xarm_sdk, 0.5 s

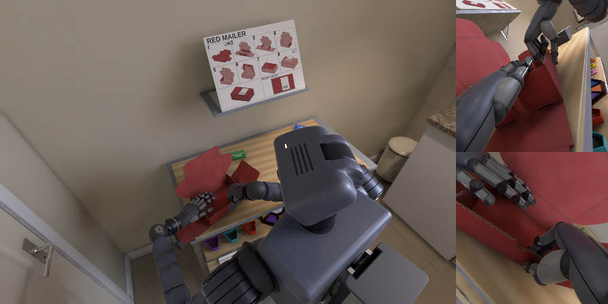R 430 -36 45, 6 1 -100, 99 9 6, 0, tips 14 40 123, 23 51 125, 5 51 125, -10 43 56, -22 42 51. L 472 97 15, 0 -60 -80, -20 78 -59, 30, tips 57 -103 75, 26 -143 97, 4 -153 102, -18 -145 97, -39 -122 87. Base. Camera -89 298 940, 62 -39 -69, -59 -81 -7
right.set_servo_cartesian([429.6, -36.5, 45.4, 176.3, -0.2, 95.0])
right.set_gripper_position(0)
right.move_thumb(14.3, 39.6, 123.2)
right.move_index(23.2, 51.0, 124.8)
right.move_middle(5.3, 51.2, 125.4)
right.move_ring(-10.3, 43.0, 55.8)
right.move_little(-22.0, 41.8, 51.2)
left.set_servo_cartesian([471.8, 97.4, 14.5, -143.6, -6.7, -170.8])
left.set_gripper_position(268)
left.move_thumb(57.3, -103.2, 74.6)
left.move_index(26.5, -143.5, 96.9)
left.move_middle(4.1, -153.4, 101.8)
left.move_ring(-18.1, -145.0, 97.1)
left.move_little(-39.4, -122.0, 86.7)
base.move(0.0, 0.0, 0.0)

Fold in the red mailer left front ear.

right.set_servo_cartesian([429.2, -36.6, 38.9, 176.9, 0.0, 95.0])
right.move_thumb(17.6, 74.3, 104.3)
right.move_index(18.5, 32.4, 115.1)
right.move_middle(4.7, 33.9, 114.7)
right.move_ring(-10.6, 42.5, 56.3)
right.move_little(-21.5, 41.3, 51.6)
left.set_servo_cartesian([472.9, 97.8, 1.4, -144.0, -8.6, -170.8])
left.set_gripper_position(288)
left.move_thumb(58.3, -101.0, 76.8)
left.move_index(26.5, -144.1, 96.2)
left.move_ring(-18.2, -145.0, 97.2)
left.move_little(-43.1, -124.7, 80.7)
